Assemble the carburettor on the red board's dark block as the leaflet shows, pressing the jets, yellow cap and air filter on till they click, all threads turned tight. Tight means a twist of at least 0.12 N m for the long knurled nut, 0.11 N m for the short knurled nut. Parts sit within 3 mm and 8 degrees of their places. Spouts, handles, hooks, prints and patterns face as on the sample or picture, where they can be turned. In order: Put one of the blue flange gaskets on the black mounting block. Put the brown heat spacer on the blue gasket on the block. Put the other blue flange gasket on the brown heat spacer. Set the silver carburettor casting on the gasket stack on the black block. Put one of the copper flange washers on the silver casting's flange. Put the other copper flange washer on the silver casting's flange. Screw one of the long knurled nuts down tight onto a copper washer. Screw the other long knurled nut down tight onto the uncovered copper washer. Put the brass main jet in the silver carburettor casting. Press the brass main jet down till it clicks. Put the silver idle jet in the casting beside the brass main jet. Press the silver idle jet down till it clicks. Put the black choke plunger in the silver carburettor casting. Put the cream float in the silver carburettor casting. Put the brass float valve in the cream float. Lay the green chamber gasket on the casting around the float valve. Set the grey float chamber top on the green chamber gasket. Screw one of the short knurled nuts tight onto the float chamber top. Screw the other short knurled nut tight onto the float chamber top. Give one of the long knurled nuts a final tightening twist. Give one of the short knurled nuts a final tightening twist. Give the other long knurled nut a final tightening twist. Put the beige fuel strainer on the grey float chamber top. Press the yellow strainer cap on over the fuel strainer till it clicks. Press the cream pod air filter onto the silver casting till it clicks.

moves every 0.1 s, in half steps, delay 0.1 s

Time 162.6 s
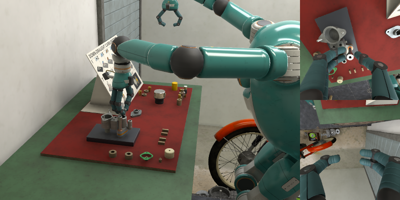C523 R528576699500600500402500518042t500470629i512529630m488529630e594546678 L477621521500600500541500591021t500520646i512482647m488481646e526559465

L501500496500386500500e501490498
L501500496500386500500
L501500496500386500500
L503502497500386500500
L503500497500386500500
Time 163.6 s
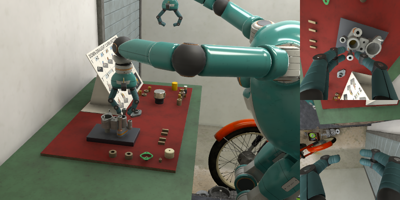C523 R528576699500600500402500518042t500470629i512529630m488529630e594546678 L478621519500600500401500486021t500520646i512482647m488481647e527556464

L505500503500386500500
L503500503500386500500
L501500504500386500500
L501502506500386500500
L501502506500386500500e500488506
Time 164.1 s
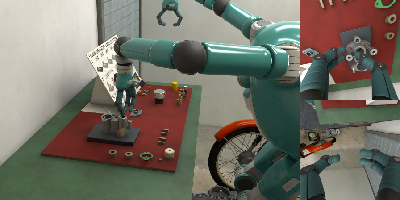C523 R528576699500600500402500518042t500470629i512529630m488529630e594546678 L479621520500600500465500406021t500520646i512482647m488481647e527555464

L501500504500394498500
L500502502500432498500
L499502502500476500500
L500500500
hold
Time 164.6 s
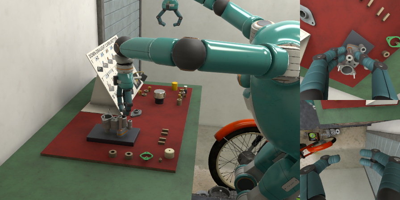C523 R528576699500600500402500518042t500470629i512529630m488529630e594546678 L479621521500600499536499407020t500519646i512482647m488481647e527554465

L500500500500502500500t500495500i500504500m500505500
L500500500500512500500i500505500m500506500
L500500498500528500500t500495500i500505500
L499500496500562500500t500494498i500505499m500506498
L499500496500596500500t500493497i500505498m500506497
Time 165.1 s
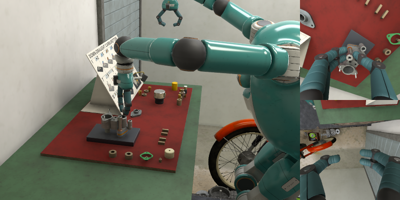C523 R528576699500600500402500518042t500470629i512529630m488529630e594546678 L479621520500600499526499403012t500515646i512486647m488485647e527554465

L499502496500612500500t500495498
L499500496500614500500t500495498m500506498
L499500496500616500500t500496499i500502500
L497500497502616500500t500496499e501498498
L497500497500614500500
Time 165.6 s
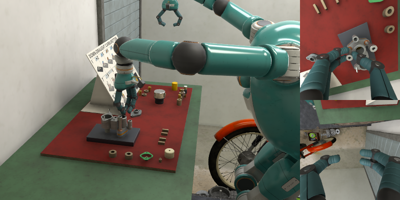C523 R528576699500600500402500518042t500470629i512529630m488529630e594546678 L479621519500600499433499426006t500512644i512490645m488487646e527556464

L496500499500614500500
L496500499500616500500t500498499i500499500m500503499
L496500501500616500500t500499500i500498501m500502500
L496500501500616500500m500502500
L497500503500616500500t500499500i500498501m500501500
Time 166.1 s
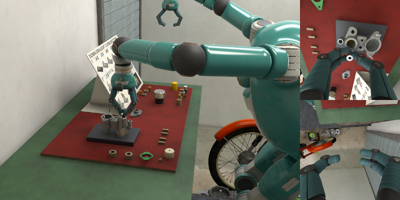C523 R528576699500600500402500518042t500470629i512529630m488529630e594546678 L477621519500600500403500524006t500513645i512491645m488488646e527557464

L497502503500616500500
L499502502500616500500
L499500504500616500500i500499500
L501500504500616500500t500498499e500496502
L501502504500614500500i500499500
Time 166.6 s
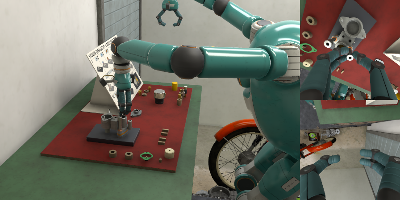C523 R528576699500600500402500518042t500470629i512529630m488529630e594546678 L476621520500600500476500597009t500514646i512489646m488487647e526559465

L503500503500616500500
L503502503500616500500
L505500503500616500500
L504500501500616500500t500499500
L504500501500614500500
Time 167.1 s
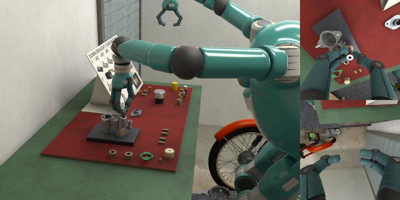C523 R528576699500600500402500518042t500470629i512529630m488529630e594546678 L477621521500600499574500567008t500513645i512488646m488488646e526560466

L504500501500616500500
L504500499502616500500
L503500497502616500500e502498493
L503500497500606500500
L502500500500568500500
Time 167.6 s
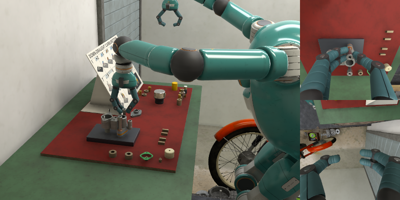C523 R528576699500600500402500518042t500470629i512529630m488529630e594546678 L478621521500600500594500466009t500514646i512488646m488487647e526561465

L500500500500524500500
hold
L500500500
Lm500501499
L500500500500498500500t500499500m500501500
L500500500500494500500t500501500i500499500m500499500
